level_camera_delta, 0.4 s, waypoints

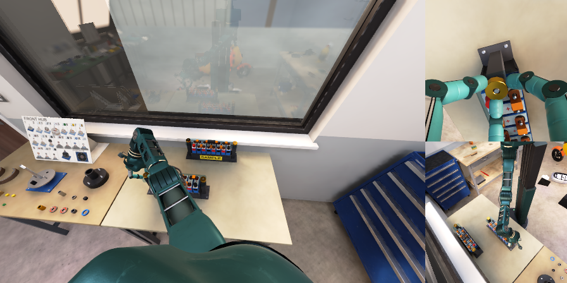R -347 645 388, 0 100 0, 77 0 64, 27, tips 0 -21 150, 20 12 151, -19 11 151. Base. Head 34 46. Camera 1651, 0 72 70, 100 0 0

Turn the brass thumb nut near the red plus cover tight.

R501500501500519500480t500523488i468482479m531482479 B500500500
